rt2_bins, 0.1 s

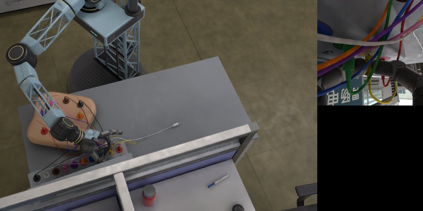R 552 647 118, -42 59 -69, -86 -51 8, 5, tips 0 -16 158, 30 105 172, 0 12 160, -30 98 175. Base. Camera 952 1186 1811, -39 -28 -88, -67 74 6

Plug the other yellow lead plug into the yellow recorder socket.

0 128 128 127 128 128 128 255 128 128 128 128 128 128 128 128 128 128 128 128 128 128 128
